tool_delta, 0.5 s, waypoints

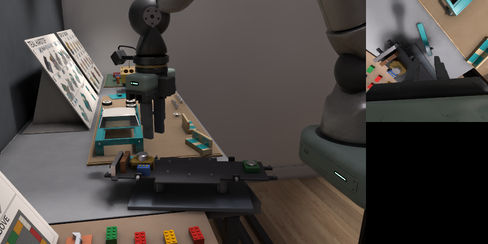R -60 221 652, 1 100 0, 49 -1 87, 30. Base. Camera 323, 0 30 95, 100 0 0

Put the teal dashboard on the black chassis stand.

R527498542500502474500 B500500500
